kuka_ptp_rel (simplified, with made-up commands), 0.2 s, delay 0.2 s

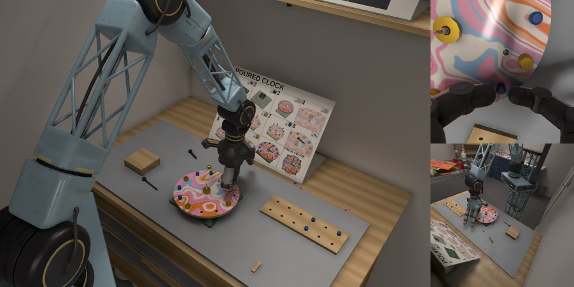R joints -39 41 -10 109 13 31 -28, 600 328 922, 0 0 -100, 67 75 0, 13, tips 0 -19 158, 30 116 164, 0 17 160, -30 117 163. Torso joints 582. Camera 164 -516 1778, 32 74 -59, 92 -39 2

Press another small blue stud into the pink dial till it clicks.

PTP_REL {A1 1.20, A2 -0.68, A3 -0.96, A4 -0.07, A5 0.65, A6 0.92, A7 1.31}
GRIP(13.8)
SET_index({index_x 0.0, index_y 1.0, index_z -1.0})
